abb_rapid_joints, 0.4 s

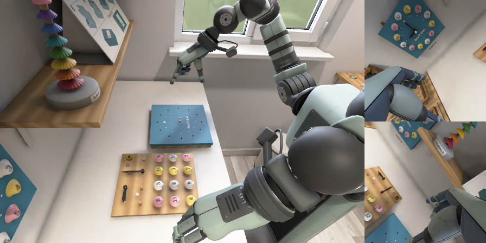R joints 158 44 58 108 74 -18 -30, 471 -239 342, 0 0 -100, 100 0 0, 60, tips 13 -10 103, 13 88 104, 5 37 63, -8 34 56. L joints 151 32 56 96 67 -18 -28, 527 194 334, 0 0 -100, -100 0 0, 81, tips 13 10 103, 18 -89 104, 3 -89 105, -11 -90 102. Torso joints 672. Base. Camera 615 303 672, -19 -72 -67, -98 19 7
T_ROB_R: MoveAbsJ [158.5,44.1,57.8,107.7,74.5,-18.2,-30.2], vmax, fine, tool0;
T_ROB_R: g_MoveTo 60.0;
T_ROB_R: Set_thumb [12.7,-10.1,103.4];
T_ROB_R: Set_index [13.2,88.3,104.1];
T_ROB_R: Set_middle [4.9,36.8,62.9];
T_ROB_R: Set_ring [-8.5,34.1,55.6];
T_ROB_L: MoveAbsJ [151.1,32.3,55.9,96.3,67.3,-17.8,-28.5], vmax, fine, tool0;
T_ROB_L: g_MoveTo 80.6;
T_ROB_L: Set_thumb [12.6,10.3,103.3];
T_ROB_L: Set_index [17.7,-89.0,104.3];
T_ROB_L: Set_middle [3.4,-89.5,105.3];
T_ROB_L: Set_ring [-10.6,-90.1,102.1];
Set_torso [671.8];
Set_base [0.0,0.0,0.0];

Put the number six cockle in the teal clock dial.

T_ROB_R: MoveAbsJ [151.8,43.1,57.9,113.2,67.1,-12.0,-26.1], vmax, fine, tool0;
T_ROB_R: g_MoveTo 37.3;
T_ROB_R: Set_thumb [12.8,6.3,94.4];
T_ROB_R: Set_index [12.5,71.9,95.0];
T_ROB_R: Set_middle [4.8,36.9,62.5];
T_ROB_R: Set_ring [-8.6,34.1,55.1];
